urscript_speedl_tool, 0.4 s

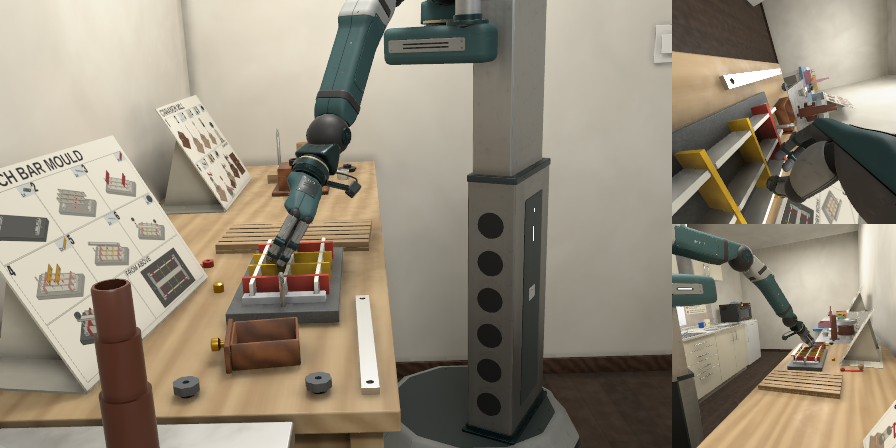R -110 340 1088, -52 85 -10, 4 -9 -100, 21, tips 15 30 124, 23 69 126, 4 63 126. Base. Camera 412, -1 26 97, 100 5 0

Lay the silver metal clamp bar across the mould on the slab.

speedl(in_tool([-0.029, 0.003, -0.045, 0.00, 0.00, 0.00]), a=5)
rq_move(205)
set_thumb([0.000, 0.000, 0.000])
set_index([-0.004, -0.013, -0.003])
set_middle([0.000, 0.000, 0.000])
set_base([0.000, 0.000, 0.000])
